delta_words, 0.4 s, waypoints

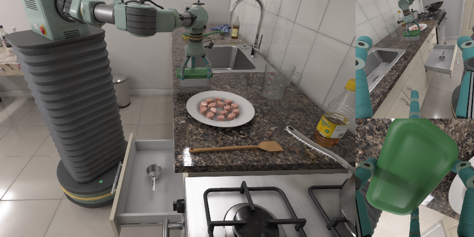R 82 392 918, 2 100 0, 7 -1 -100, 124, tips 0 -71 147, 59 35 147, -60 35 147. L -286 224 1431, 52 16 -84, -80 -24 -54, 142, tips 0 82 147, 71 -41 147, -71 -41 147. Camera 1377, 0 58 82, 100 0 0

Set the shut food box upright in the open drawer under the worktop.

R left 61 up 49 near 30 tipaway 0 close 15t500513502i484490502m516490502 L right 0 tipaway 0
